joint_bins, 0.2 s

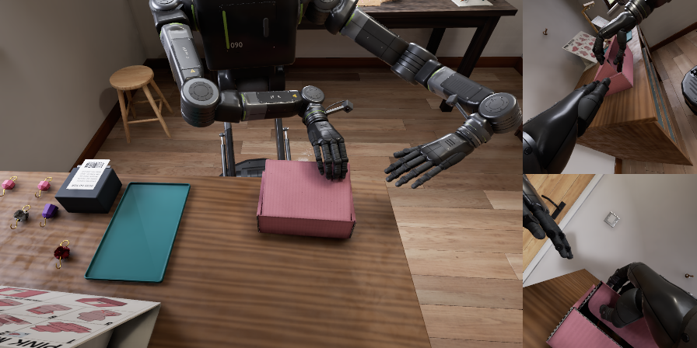R joints 73 -10 -104 88 -8 -96 102, 487 184 896, 67 6 -74, 73 6 68, 31, tips 15 26 123, 21 72 125, 4 71 125, -13 67 122, -28 69 109. L joints 47 52 -25 63 103 -91 -80, 500 393 867, 5 -20 -98, -23 95 -21, 30, tips 56 -104 75, 27 -144 97, 5 -153 102, -18 -145 97, -40 -123 85. Torso joints 267. Base. Camera 977 -29 1454, -67 3 -74, 9 100 -4

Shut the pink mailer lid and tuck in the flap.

120 132 150 132 137 132 106 47 129 127 129 128 130 128 128 128 128 128 127 127 128 128 128 128 128 128 128 128 128 128 77 128 128 128 128 128 128 128 128 128 128 128 128 128 128 128 127 128 128 128
